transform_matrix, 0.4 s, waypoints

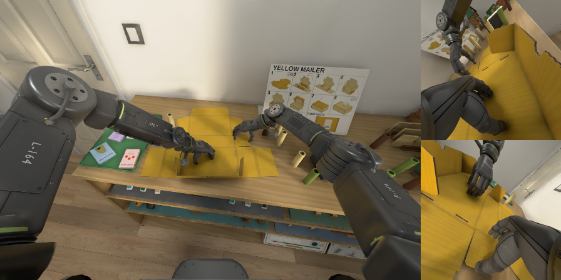R 626 -153 22, 2 11 -99, 21 97 12, 56, tips 12 5 105, 18 73 106, 3 73 105, -10 74 102, -23 75 92. L 514 27 14, 1 0 -100, -41 91 -1, 56, tips 13 -5 104, 17 -73 105, 4 -73 105, -10 -74 102, -23 -74 92. Base. Head 0 49. Camera 130 -1 582, 66 0 -75, 0 -100 0
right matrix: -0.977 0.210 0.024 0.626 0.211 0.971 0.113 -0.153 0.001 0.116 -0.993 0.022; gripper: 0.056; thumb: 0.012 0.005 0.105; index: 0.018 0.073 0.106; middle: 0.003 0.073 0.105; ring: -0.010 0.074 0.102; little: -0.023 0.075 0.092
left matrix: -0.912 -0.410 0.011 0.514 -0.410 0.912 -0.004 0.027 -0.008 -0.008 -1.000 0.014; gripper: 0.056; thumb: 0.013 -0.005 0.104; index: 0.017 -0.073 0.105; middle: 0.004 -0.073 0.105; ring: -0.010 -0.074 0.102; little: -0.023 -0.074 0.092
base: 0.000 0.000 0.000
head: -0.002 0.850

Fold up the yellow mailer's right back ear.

right matrix: -0.977 0.210 0.022 0.627 0.211 0.971 0.116 -0.139 0.003 0.119 -0.993 0.056; gripper: 0.042; thumb: 0.014 0.009 0.105; middle: 0.003 0.074 0.105; little: -0.023 0.075 0.091
left matrix: -0.911 -0.412 0.002 0.511 -0.412 0.911 -0.002 0.028 -0.001 -0.002 -1.000 0.004; gripper: 0.041; thumb: 0.018 -0.011 0.105; index: 0.018 -0.073 0.105; middle: 0.004 -0.068 0.106; little: -0.023 -0.075 0.092
head: -0.003 0.847
